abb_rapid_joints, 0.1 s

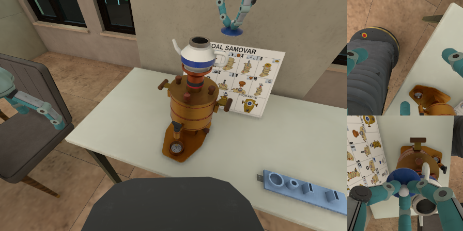R joints 127 18 -104 56 -113 139 43, 553 -164 437, 1 0 -100, -53 85 -1, 10, tips 0 -16 146, 11 6 147, -10 5 146. L joints 125 67 -91 129 -108 133 52, 314 313 309, 0 0 -100, 81 58 0, 118, tips 0 67 147, 58 -34 147, -58 -33 147. Torso joints 256. Base. Camera 104 0 570, 67 -1 -74, -2 -100 0
T_ROB_R: MoveAbsJ [127.4,18.3,-103.8,55.6,-113.3,138.9,42.7], vmax, fine, tool0;
T_ROB_R: g_MoveTo 10.2;
T_ROB_R: Set_thumb [0.0,-15.6,146.0];
T_ROB_R: Set_index [11.0,5.7,146.6];
T_ROB_R: Set_middle [-10.1,5.2,146.4];
T_ROB_L: MoveAbsJ [125.4,67.3,-91.1,128.8,-107.9,133.0,52.3], vmax, fine, tool0;
T_ROB_L: g_MoveTo 117.9;
T_ROB_L: Set_thumb [0.0,66.7,146.8];
T_ROB_L: Set_index [58.1,-33.6,146.8];
T_ROB_L: Set_middle [-58.1,-33.5,146.9];
Set_torso [255.9];
Set_base [0.0,0.0,0.0];

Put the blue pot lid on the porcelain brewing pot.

T_ROB_R: MoveAbsJ [128.2,11.4,-103.2,50.4,-112.0,140.7,43.9], vmax, fine, tool0;
T_ROB_R: g_MoveTo 0.0;
T_ROB_R: Set_thumb [0.0,-4.9,140.7];
T_ROB_R: Set_index [-1.1,-3.0,139.4];
T_ROB_R: Set_middle [3.0,-3.5,138.4];
T_ROB_L: g_MoveTo 118.9;
T_ROB_L: Set_thumb [0.0,67.3,146.7];
T_ROB_L: Set_index [57.6,-33.3,146.7];
T_ROB_L: Set_middle [-57.7,-33.4,146.8];
Set_base [0.0,-0.1,0.0];
